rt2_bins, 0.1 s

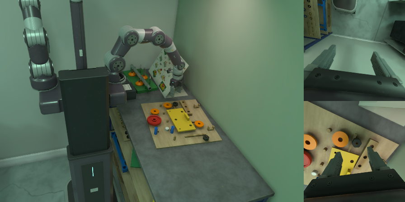R 104 -621 124, 0 -4 -100, 48 -87 4, 66. L 387 207 367, 0 0 -100, 0 100 0, 94. Base. Camera -1200 84 1082, 75 -31 -58, -33 -94 8

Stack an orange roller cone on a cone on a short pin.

0 110 122 127 128 129 133 75 128 128 128 128 128 128 0 128 128 128
